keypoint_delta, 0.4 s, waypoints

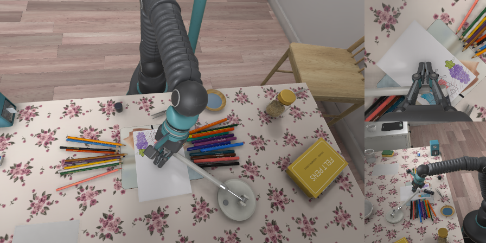R 5 594 173, -24 91 -34, -82 0 58, 2. Camera 616, 10 89 45, 99 -12 0

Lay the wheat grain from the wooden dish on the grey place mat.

R500480500513501491488501508
